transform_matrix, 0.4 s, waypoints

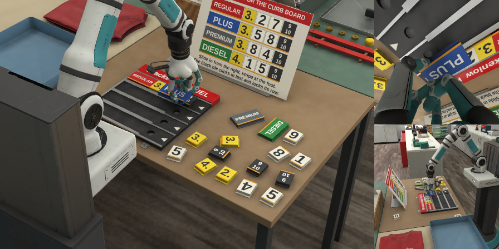R 558 4 75, 5 -1 -100, 100 -5 5, 53, tips 0 -36 149, -20 7 93, 19 27 147, -20 27 147, 13 4 121. Base. Camera -823 -895 1280, 65 42 -63, 54 -84 0
matrix: 0.053 0.997 0.049 0.558 0.999 -0.052 -0.005 0.004 -0.003 0.049 -0.999 0.075; gripper: 0.053; thumb: 0.000 -0.036 0.149; index: -0.020 0.007 0.093; middle: 0.019 0.027 0.147; ring: -0.020 0.027 0.147; little: 0.013 0.004 0.121
base: 0.000 0.000 0.000

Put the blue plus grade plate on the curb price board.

matrix: 0.055 0.997 0.047 0.526 0.998 -0.055 -0.011 -0.070 -0.008 0.047 -0.999 0.059; gripper: 0.038; thumb: 0.000 -0.027 0.146; index: -0.020 0.006 0.093; middle: 0.017 0.018 0.145; ring: -0.018 0.018 0.145; little: 0.014 0.005 0.119
